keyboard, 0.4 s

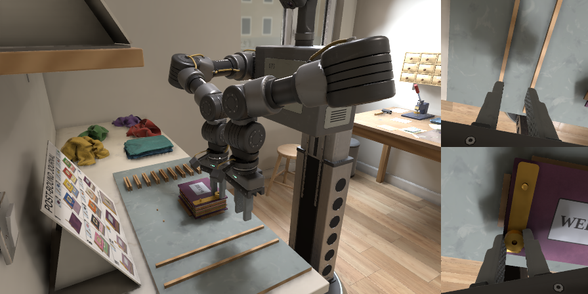R -13 475 808, 0 100 0, -77 0 63, 23. L 52 419 615, 0 100 0, -47 0 88, 29. Base. Camera 1371, 0 36 93, 100 1 0

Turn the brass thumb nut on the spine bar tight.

R> e48 x4
